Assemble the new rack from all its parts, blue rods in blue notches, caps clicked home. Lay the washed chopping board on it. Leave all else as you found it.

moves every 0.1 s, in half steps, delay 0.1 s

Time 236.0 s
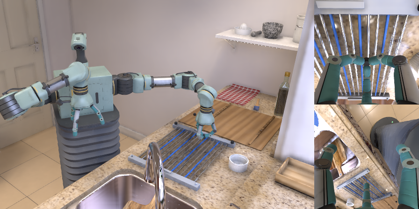C525 R425664539500600500521500598142t500418647i571541647m429541647e368627506 L565706584500600500600500493013t500514631i512493632m487493632e549653652

L461496348500498500500e502502345
L461496348e492498345
L461496348500498500500
R497498502 L461496348
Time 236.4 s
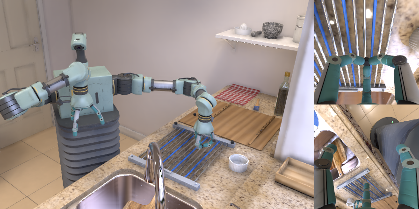C525 R425664539500600500521500598142t500418647i571541647m429541647e368627506 L560706561500600500600500494013t500514631i512493632m487493632e551654630

L458496348499498498500
L458496348
L458496348499498498500
L461498348
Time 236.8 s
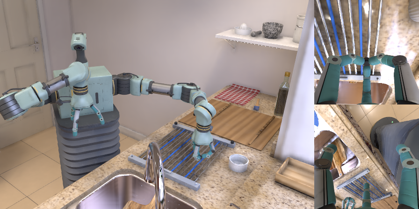C525 R425664539500600500521500598142t500418647i571541647m429541647e368627506 L555706538500600501600500495013t500514631i512493632m487493632e547653607

L461500354497498500500
L466510377
L472520408499498498500
L483520445
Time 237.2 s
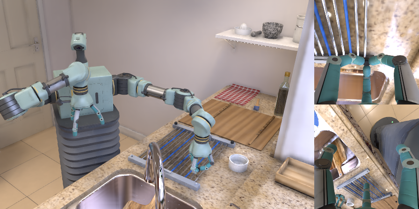C525 R425664539500600500521500598142t500418647i571541647m429541647e368627506 L550706515499600500600501496013t500514631i512493632m487493632e535652584

hold
hold
hold
hold
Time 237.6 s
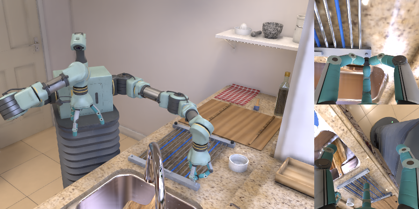C525 R425664539500600500521500598142t500418647i571541647m429541647e368627506 L549709508500600500600500496013t500514631i512493632m487493632e529653576

hold
L496508501
L494520502
L494526502
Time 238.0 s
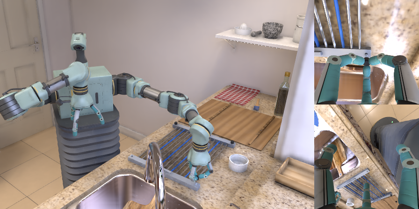C525 R425664539500600500521500598142t500418647i571541647m429541647e368627506 L549709508500600500600500496013t500514631i512493632m487493632e529653576

L495526504
L497518502
L497514502
L497510502
